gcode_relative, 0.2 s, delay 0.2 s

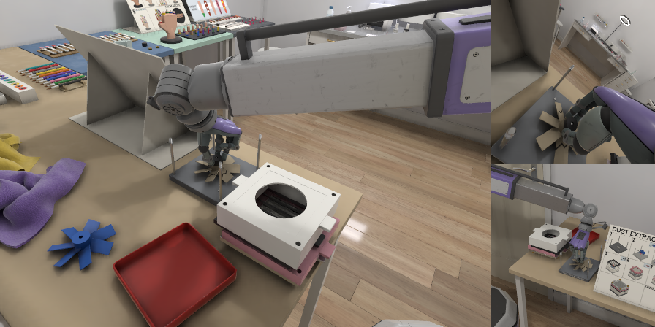R 733 49 817, -1 1 -100, -7 -100 -1, 17, tips 16 31 121, 24 62 123, 6 64 122, -8 30 72, -17 31 63. Base. Camera 391 517 1216, 40 -71 -58, -85 -52 5

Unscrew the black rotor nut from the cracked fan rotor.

G91 G1 X-0.8 Y0.4 Z0.9 A-0.2 B0.1 C23.0 S1.8
M100 (thumb) 0.9 1.2 -1.0
M100 (index) 0.1 -1.0 0.0
M100 (ring) 0.1 -0.6 -2.1
